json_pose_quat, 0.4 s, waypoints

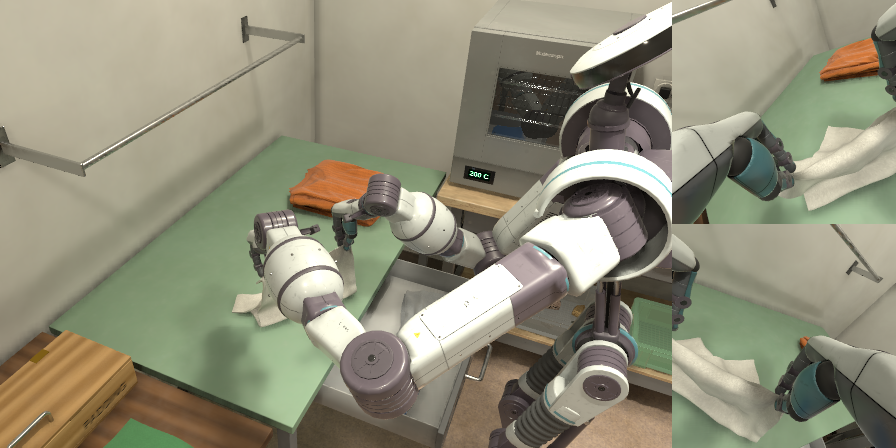R 608 8 993, 5 -2 -100, 83 -56 5, 0, tips 22 47 154, 30 66 156, 6 63 154. L 743 203 988, 3 -3 -100, -82 56 -5, 0, tips 23 -45 153, 34 -63 155, 7 -60 153. Base. Camera 107 1175 1938, 34 -75 -57, -91 -42 1
{"right": {"position": [0.608, 0.008, 0.993], "rotation": [0.022, 0.883, 0.469, 0.016], "gripper": 0.000, "thumb": [0.022, 0.047, 0.154], "index": [0.030, 0.066, 0.156], "middle": [0.006, 0.063, 0.154]}, "left": {"position": [0.743, 0.203, 0.988], "rotation": [0.007, -0.466, 0.884, -0.023], "gripper": 0.000, "thumb": [0.023, -0.045, 0.153], "index": [0.034, -0.063, 0.155], "middle": [0.007, -0.060, 0.153]}, "base": [0.000, 0.000, 0.000]}

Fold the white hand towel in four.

{"right": {"position": [0.614, 0.002, 1.007], "rotation": [0.026, 0.884, 0.467, 0.017], "thumb": [0.025, 0.078, 0.140], "index": [0.029, 0.045, 0.146], "middle": [0.007, 0.054, 0.149]}, "left": {"position": [0.750, 0.197, 1.003], "rotation": [0.010, -0.464, 0.885, -0.025], "thumb": [0.025, -0.073, 0.141], "index": [0.028, -0.043, 0.146], "middle": [0.007, -0.054, 0.150]}}
